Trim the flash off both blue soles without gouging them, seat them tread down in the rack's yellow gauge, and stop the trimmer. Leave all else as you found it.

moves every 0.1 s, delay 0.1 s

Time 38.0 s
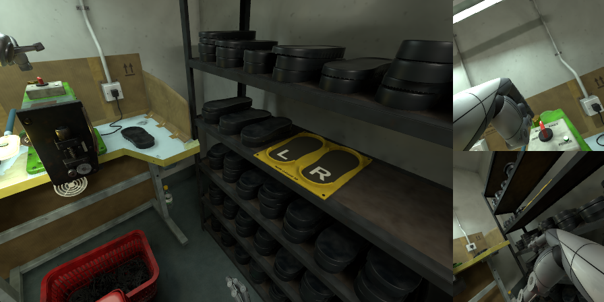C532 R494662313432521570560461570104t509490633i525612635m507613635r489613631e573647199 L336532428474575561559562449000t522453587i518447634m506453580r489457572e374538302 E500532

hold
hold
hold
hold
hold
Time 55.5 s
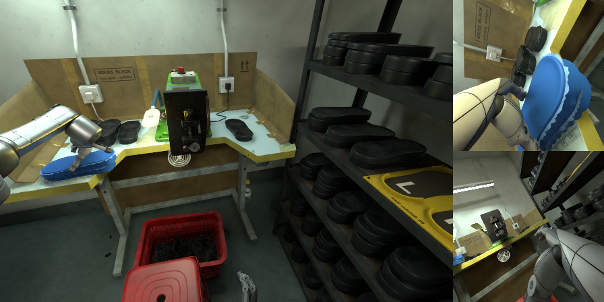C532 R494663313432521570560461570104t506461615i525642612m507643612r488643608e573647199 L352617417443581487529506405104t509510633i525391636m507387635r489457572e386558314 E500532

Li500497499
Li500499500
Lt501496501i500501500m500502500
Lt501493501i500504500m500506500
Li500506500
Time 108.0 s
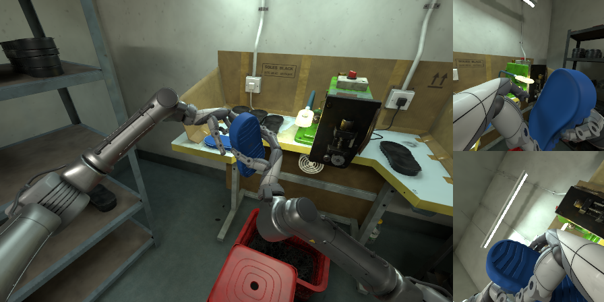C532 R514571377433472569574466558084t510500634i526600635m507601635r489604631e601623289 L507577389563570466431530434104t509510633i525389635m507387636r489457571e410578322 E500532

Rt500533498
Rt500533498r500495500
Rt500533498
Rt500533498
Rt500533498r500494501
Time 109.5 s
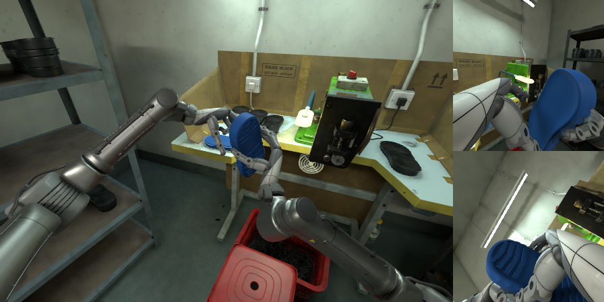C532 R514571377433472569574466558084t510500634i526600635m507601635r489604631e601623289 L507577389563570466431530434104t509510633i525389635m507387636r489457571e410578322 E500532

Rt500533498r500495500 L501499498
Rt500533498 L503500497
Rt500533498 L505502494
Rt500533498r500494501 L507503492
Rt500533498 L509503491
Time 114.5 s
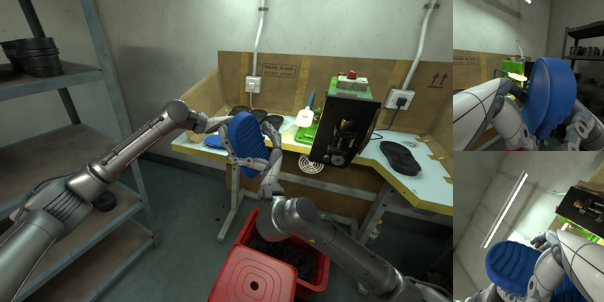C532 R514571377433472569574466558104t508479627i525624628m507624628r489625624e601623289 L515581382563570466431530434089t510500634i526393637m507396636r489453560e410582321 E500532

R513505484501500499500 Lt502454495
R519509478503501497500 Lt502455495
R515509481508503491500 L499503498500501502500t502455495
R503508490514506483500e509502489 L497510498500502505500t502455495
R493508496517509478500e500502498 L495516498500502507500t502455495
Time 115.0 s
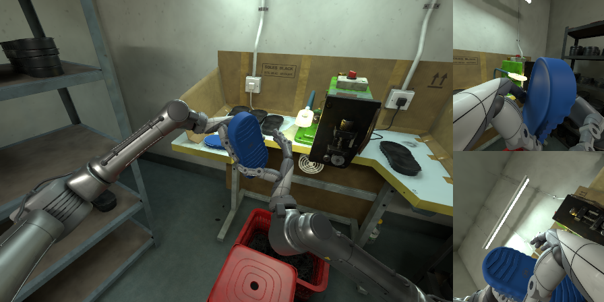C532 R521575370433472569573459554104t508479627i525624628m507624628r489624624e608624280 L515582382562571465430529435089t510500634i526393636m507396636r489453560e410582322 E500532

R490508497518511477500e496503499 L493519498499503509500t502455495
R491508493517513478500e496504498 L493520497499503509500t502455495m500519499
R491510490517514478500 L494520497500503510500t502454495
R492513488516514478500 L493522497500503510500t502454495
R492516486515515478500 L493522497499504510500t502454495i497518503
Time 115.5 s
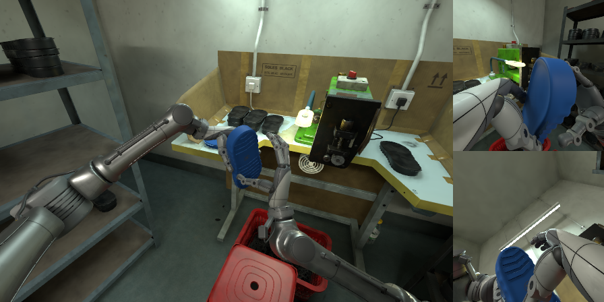C532 R517580367438477575556420522104t508479627i525624628m507624628r489624624e608626279 L512592381549579462424517438089t510500634i526393636m507396636r489453560e411581322 E500532

R492519485514516478500 L493523497499504510500t502455495
R491522484513516478500 L494522497499503510500t502455495
R491525485513516477500 L494521497500503510500t502455495
R491529485512517477500e500504492 L494521497500503510500t502455495
R490532487512517477500 L494521498500503510500t502455495
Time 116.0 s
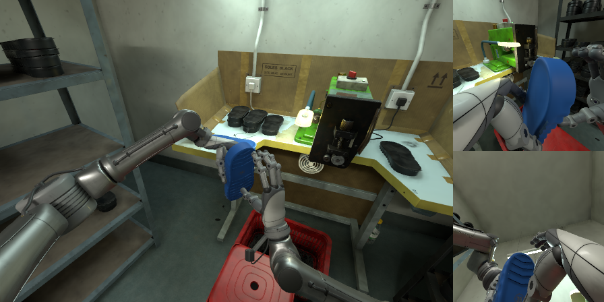C532 R514591361452479585520403488104t508479627i525624628m507624628r489624624e608629274 L508605380532585458418502443089t510499634i525392636m507396636r489453560e413579323 E500532

R489535489511516477500 L494521498499503510500t502454495
R488539491511516476500 L494521497499503510500t502454495
R487542494511516476500 L494520497500503509500t502455495
R486546497511516476500e487510496 L494519497500503509500t502455495
R485549500510516476500e485510498 L494519498500503509500t502455495
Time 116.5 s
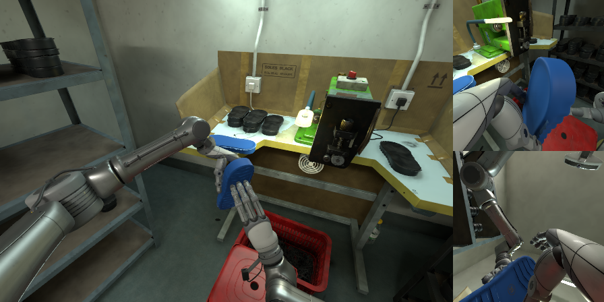C532 R509610356471477593472409469104t508479627i525624628m507624628r489624624e605633268 L504617379514589456416487447089t510499634i525392636m507396636r489453560e417579324 E500532

R484551503510516476500e481510500 L495518498500503508500t502455495
R483554506510515476500e476511502 L496518497499503508500t502454495
R481557510511515475500e470511505 L495518497499503508500t502454495
R481559514511515475500e465511507 L495518498500503508500t502454495m501520499
R482550518509513478500e464508511 L495516498500502507500t502455495
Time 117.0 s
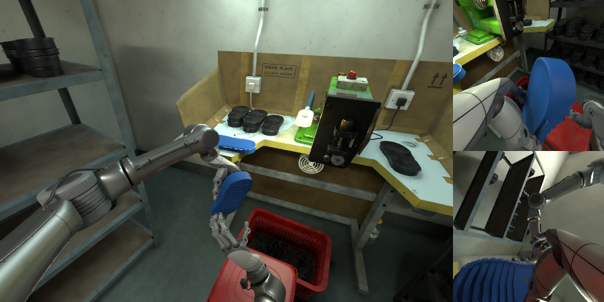C532 R501637358486467593429438467104t508479627i525624628m507624628r489624624e594639268 L501627378498589454416474452089t510499634i525392636m507396636r489453560e421579326 E500532

R485535523507509483500 L496514497500502507500t502455495
R490517523504505490500 L497511498500502505500t502455495
R495503519 L498507498500502504500t502455495
R498496511499501499500 L499503498t502455495
R500495504 Lt502455495
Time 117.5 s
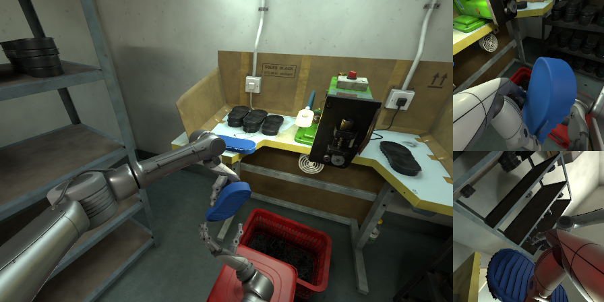C532 R495653369490458590412462473104t508479627i525624628m507624628r489624624e580640275 L499635378487588454418465455089t510499634i525392636m507396636r489453560e425580326 E500532

L500499499t502455495
Lt502455495
Lt502455495
Lt502455495i498518503
Lt502455495
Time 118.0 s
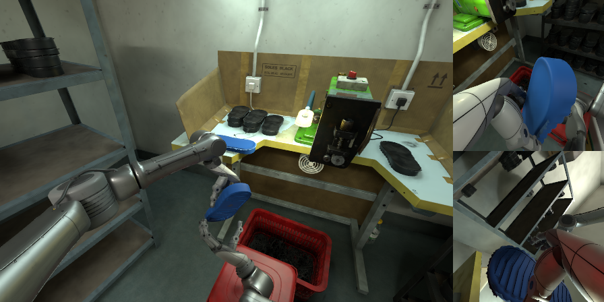C532 R495652370490459591411462473104t508479627i525624628m507624628r489624624e580640275 L498635378487588454418464455089t510499634i525392636m507396636r489453560e425580326 E500532

Lt502455495
Lt502455495
Lt502455495
Lt502455495
Lt502455495
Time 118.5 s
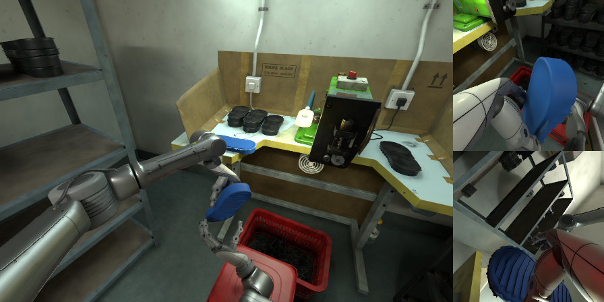C532 R495652370490459591411462473104t508479627i525624628m507624628r489624624e580640275 L498635378487588454418464455089t510499634i525392636m507395636r489453560e425580326 E500532

Lt502455495
Lt502455495
Lt502455495
Lt502455495
Lt502455495
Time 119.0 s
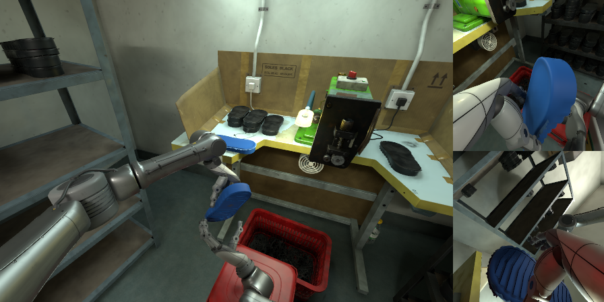C532 R495652370490459591411462473104t508479627i525624628m507624628r489624624e580640275 L498635378487588454418464455089t510499634i525392636m507395636r489453560e425580326 E500532

R500498500499500499500 Lt502455495
R500497501497500499500 Lt502455495
R502495503495501498500 Lt502455495
R502494505494501497500 Lt502455495
R501494508 Lt502455495
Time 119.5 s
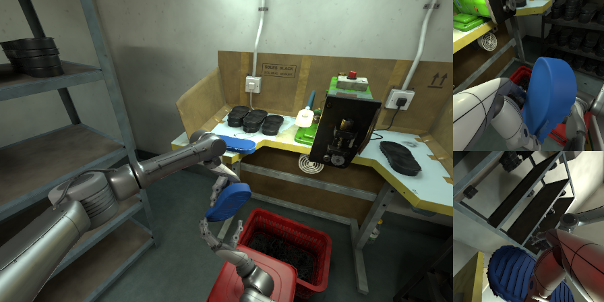C532 R495651371490463592411463475104t508479627i525624628m507624628r489624624e581640274 L498635378487588454418464455089t510499634i525392636m507395636r489453560e425580326 E500532

R499493510498500499500 Lt502455495i497517503
R498494512 Lt502455495
R499494511 Lt502455495
R499495509 Lt502455495
R499496507e498495510 Lt502455495
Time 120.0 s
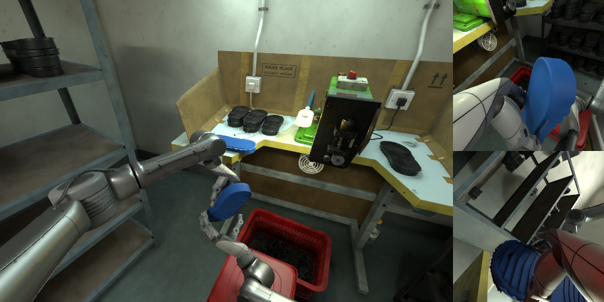C532 R495649377490467594410464477104t508479627i525624628m507624628r489624624e582639276 L498635378487588454418464455089t510499634i525392636m507395636r489453560e425580326 E500532

Lt502455495
Lt502455495
Lt502455495
Lt502455495
Lt502455495
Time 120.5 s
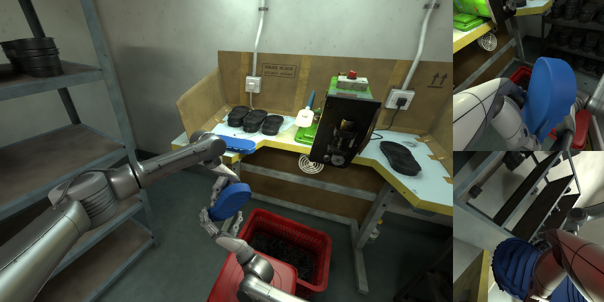C532 R495648379490467594410464477104t508479627i525624628m507624628r489624624e581638279 L498635378487588454418464455089t510499635i525392636m507395636r489453560e425580326 E500532

Rt500502501i500498501m499499501r500499501 Lt502455495
Rt501505502i500495503m499496503r500495503 Lt502455495
Rt501505502i500495503r500495503 Lt502455495
Rt500504502i500495503m500495503r500495503 Lt502455495
Rt500503502i500495503m500495503r500496503 Lt502455495
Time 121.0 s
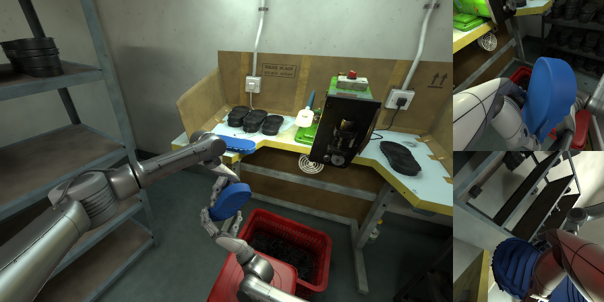C532 R495648379490467594410464477104t508483628i525620631m506621631r489621627e581638279 L498635378487588454418464455089t511498635i525392636m507395636r489453560e425580326 E500532

Rt500502502i500496503m500495503r500496503 Lt502455495
Rt500503502i500495503m500495503r500495503 Lt502455495
Rt500503502i500498501m500495502r500494502 Lt502455495
Rt500504502m500495501r500494501 Lt502456495
Rt500500499i500499500m500495500r500495500 Lt502456495
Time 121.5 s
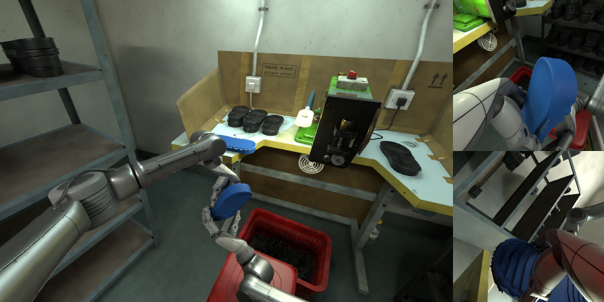C532 R494648378490467594410464477104t508486631i525615634m506613635r489614631e581638279 L499635378487588454418464455089t511498635i525391636m507395636r489453560e425580326 E500532

Rm500495500r500496500 Lt502456495
Rt500499499m500495500r500496500 Lt502456495
Rt500508502i500495501m500498500r500499500 Lt502456495
Rt500526505i499486504m500494501 Lt502456495
Rt501542503i499478504m500489501 Lt502456495
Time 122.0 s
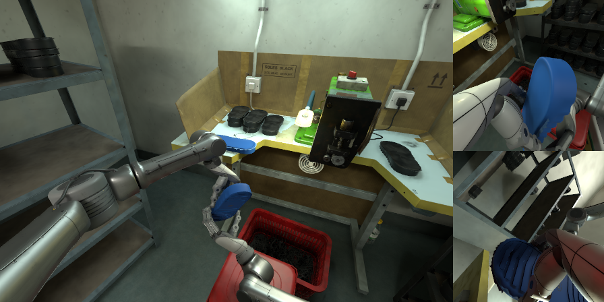C532 R494648378490467594410464477104t508487631i525614634m506608635r489607631e581638279 L499635378487588454418464455089t511498635i525391636m507395636r489453560e425580326 E500532

Rt501544501i499477504m500485500r500492501 Lt502456495
Rt501545502i499474505m500483500 Lt502456495
Rt501545502i498476505 Lt502456495
Rt501545502m500484500 Lt502456495
Rt501547502m500486500 Lt502456495
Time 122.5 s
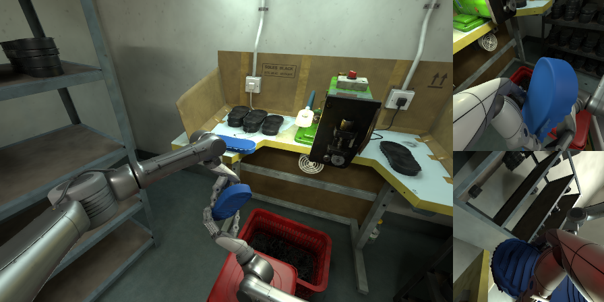C532 R494648378490467594410463477104t509489632i526612635m506607636r489606632e581638278 L499635378487588454418464455089t511498635i525391636m507394636r489453560e425580326 E500532

Rt501548502 Lt501456495m501522498
Rt501548502 Lt501456495
Rt501548502 Lt500469498i498513502m501516499
Rt501548502 Lt500491500i499504501m500505500
Rt501548502 Lt500501500i500501500m500500501
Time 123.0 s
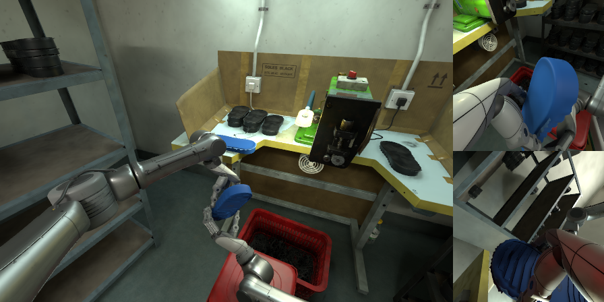C532 R494648378490467594410463478104t509488632i525612635m506607636r489605632e581638278 L499635378487588454418465455089t511497635i525391636m507394636r489453560e425580326 E500532

Rt501548502i498475504 Li500501500
Rt501548502 Lt500501500m500499500
Rt501548502 Lt500501501m500499500
Rt501548503i498478504 Lt499503501m500496500
Rt501548503 Li499502501m500495500
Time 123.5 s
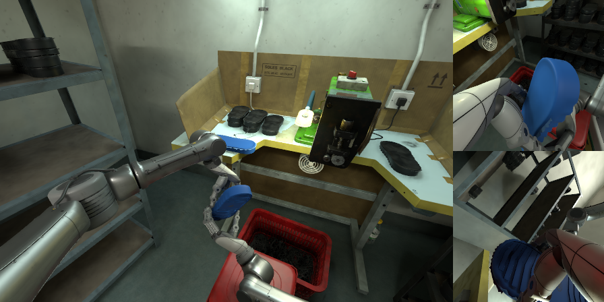C532 R495648378490467594410464477104t509488632i526609636m506607636r489605632e581638278 L499635378487588454418464455093t510500635i525389635m507393636r489453560e425580326 E500532

Rt501548503 Li499503501
Rt501548502
Rt501548502 Lm500501500
Rt501548502i497476504 Li500503501
Rt501548502 L499498500
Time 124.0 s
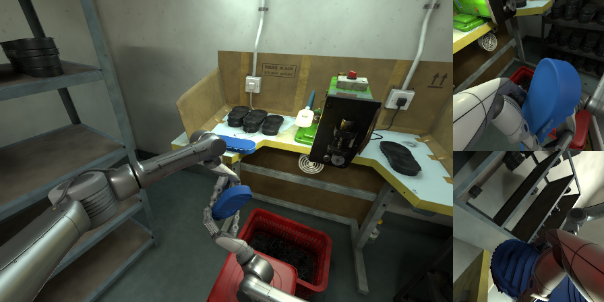C532 R494648378490467594410464477104t509488632i526611635m506607636r489606632e581638279 L499635378487588454418464455098t510503635i525390635m507388636r489453560e425580326 E500532

Rt501548502 L499495504i500504501
Rt501548502 L498491510
R501498500t501548502 L497483520
R506498502499501502500t501548502 L496479527
R523498508498504507500t501548502i498478504 L495481521t499504499i500497500m500499500r500502504
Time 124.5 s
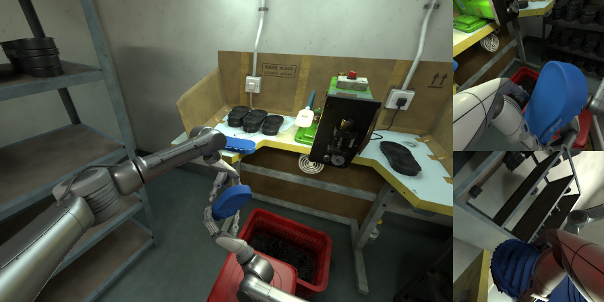C532 R495648379490467594410464477104t509488632i525610635m506607636r489606632e582638279 L498632383487588454418464456095t510503635i525393636m507389636r489453560e428577327 E500532

R542498514497507512500t501548502 L495488511t499506499i501495499r500501506
R553498518497510515500t501548502e506500497 L494493504t499506499r500501506
R556497520497511516500t501548502i497477504 L495496500i501497499m500499499r500501506
R557497521496511517500t501548502 L495497499t500502499r500502505
R557497521496511517500t501547502 L494497499
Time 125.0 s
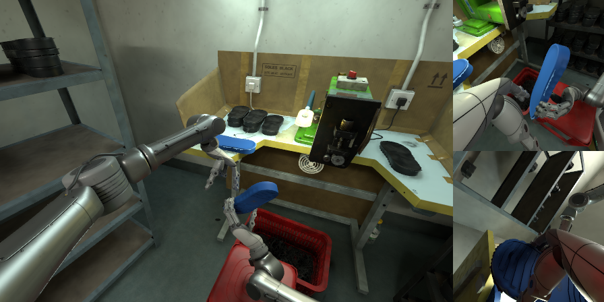C532 R516648386508471595417445490104t509488632i525611635m506607636r489606632e584638277 L495626389487588454418464456104t509508634i526389635m507388636r489455567e433572329 E500532

R557497520496511516500t501547502e502499501 L494497499
R557497520496511516500t500547502r501493501e503497504 L494497498t500501500r500500501
R557496521496511517500t500547502e502497505 L495497498
R557496521497511517500t500547502e500497506 L495497498
R558496521496511516500t500547502r501494501e500496507 L495497498
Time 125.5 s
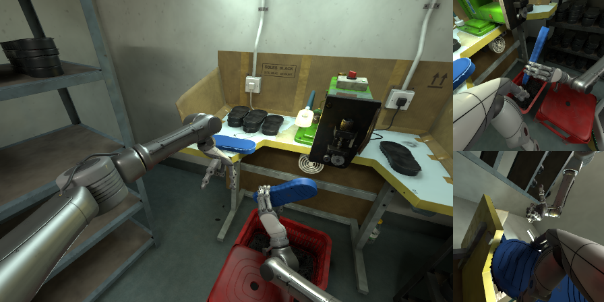C532 R546647398532484593437423509104t509488632i525611635m506607636r489606632e586638276 L492625389487588454418464455104t509510633i526389635m507388635r489457571e430572329 E500532

R558496521496511516500t500547502e501495509 L495496499
R558495521496511516500t500547502e501494511 L494496499
R554494522496510515500t500547502e500492514 L494497498
R543491525497508512500t500547502e498489519 L495497498
R529488525498505507500t500547502 L496498498
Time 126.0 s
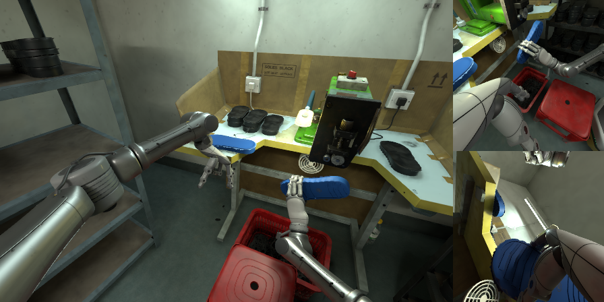C532 R576647409550502587464410523104t509488632i525611635m506607636r489606632e588635280 L490624389487588454418464455104t509510633i526389635m507388635r489457571e428571328 E500532

R515488521499503503500t500547502 L497498499
R507490514t500547502i498478504
R502494506t500547502m501486500
Rt500547502 L499499498
R499498499t500547502
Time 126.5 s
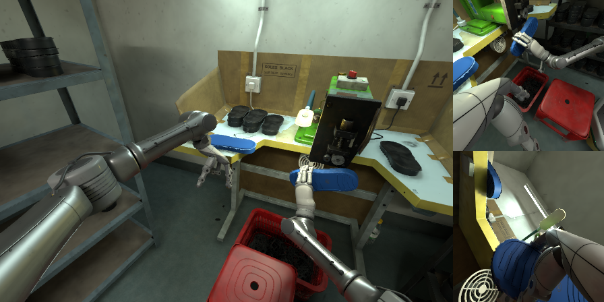C532 R585643418554507584472408526104t509488632i525611635m506607636r489606632e587630288 L489624389487588454418464455104t509510633i526389635m507388635r489457571e427571328 E500532

Rt500547502
Rt500547502
Rt500547502
Rt500547502
Rt500547502
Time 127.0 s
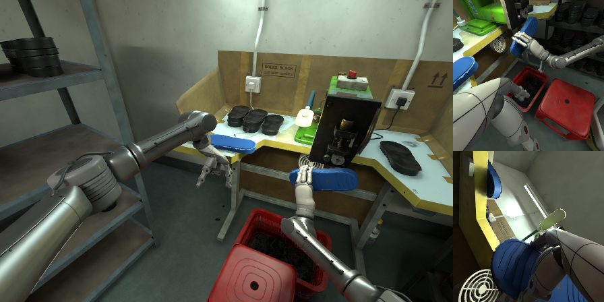C532 R585643418554507584472408526104t509488632i525611635m506607636r489606632e586630288 L489624389487588454418464455104t509510633i526389635m507388635r489457571e427571328 E500532

Rt500547502
Rt500547502
Rt500547502
Rt500547502
Rt499547502
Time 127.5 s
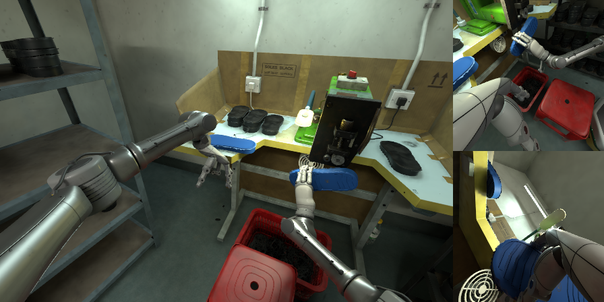C532 R585643418554507584472408526104t509488632i525611635m506607636r489606632e586630288 L489624389487588454418464455104t509510633i526389635m507388635r489457571e427571328 E500532

Rt499547502r500494501
Rt499547502
Rt499547502
Rt499547502i499478504r500495500
Rt499547502
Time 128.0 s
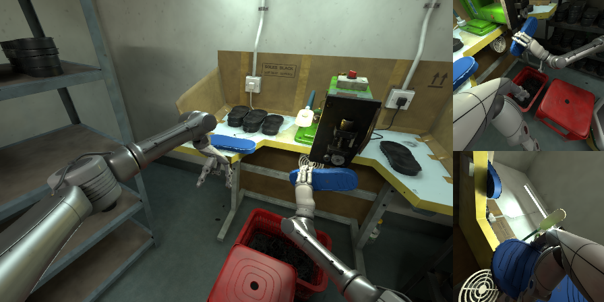C532 R585643418554507584472408526104t509488632i525611635m506607636r489606632e586630288 L489624389487588454418464455104t509510633i526389635m507388635r489457571e427571328 E500532

R499497499t499547502
R497491498499499500500t499547502m500486500r500494501
R495486497t499547502r500493501
R495485497498499500500t499547502
R496486498499499500500t499547502
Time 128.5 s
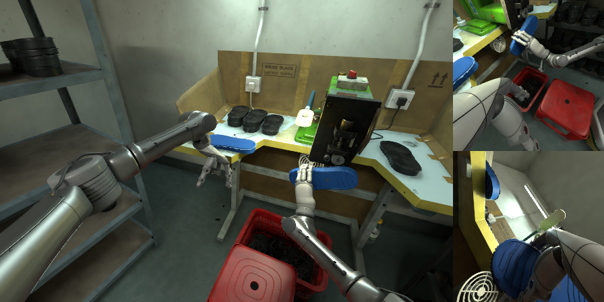C532 R584641418553508584472408527104t509488632i526611635m506607636r489606632e588631286 L489624389487588454418464456104t509510633i526389635m507388635r489457571e427571328 E500532

R500489497500499501500t499547502
R504490496502499501500t499547502i498479504r501494501
R508489494t499547503
R509490493t499547503
R512492493499500498500t499547503m500487500r501495500
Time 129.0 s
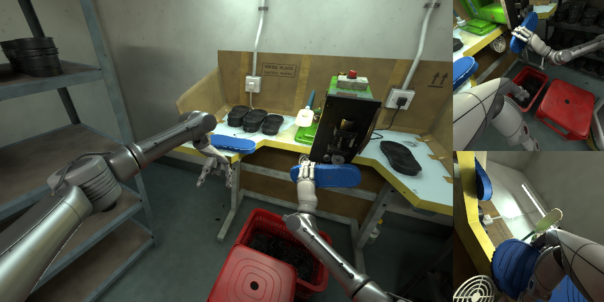C532 R585636416552509585474407526104t508487632i525611635m506606636r489605632e591631283 L489624389487588454418464456104t509510633i526389635m507388635r489457571e427571328 E500532

R513493492498500495500t499547503r501496500e516496494
R516495491496500491500t499548503m500488500
R519496490494500488500t499548503i499480504r500495500
R520496489493500487500t499548503
R519494489494500488500t499548503
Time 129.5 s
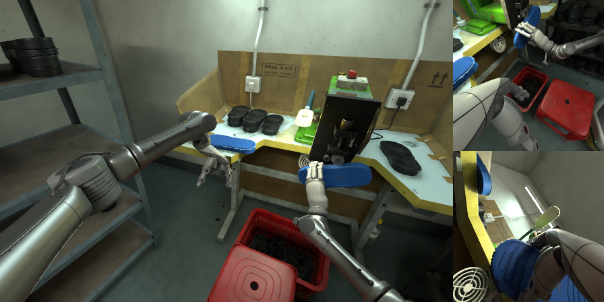C532 R593634412553508584466411530104t508487632i525611635m506606636r489604632e600631278 L489624389487588454418464456104t509510633i526389635m507388635r489457571e427571328 E500532

R517492490495500491500t499548503m501489500
R514492492497500494500t500548503
R510496495t500548503
R506502497t500548503r501495501
R506506495t500548503i497480504
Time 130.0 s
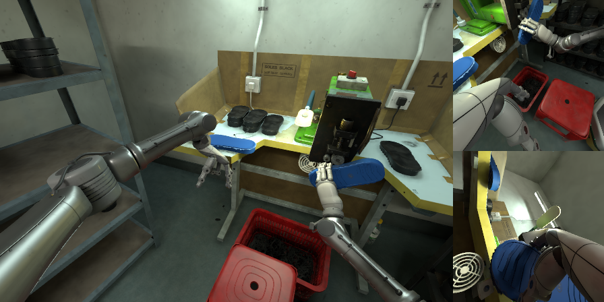C532 R601633409554507584455418536104t508486632i526611635m506605636r489604632e608629272 L489624389487588454418464455104t509510633i526389635m507388635r489457571e427571328 E500532

R508507492500500501500t500548503
R513501487502499506500t500548503r500495500
R516495485504497513500t500548503r500496500
R515492487507496519500t500548503e506499494
R511493492510496523500t500548503r500495501e498501501
